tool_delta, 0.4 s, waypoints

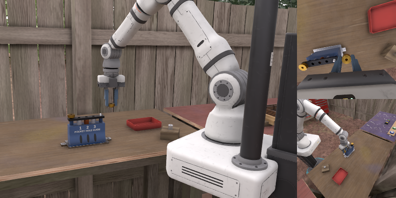R -153 308 1296, 0 100 -1, 94 0 33, 27. Base. Camera 469, 1 21 98, 100 -3 0

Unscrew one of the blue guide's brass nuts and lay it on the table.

R522545552500500550489
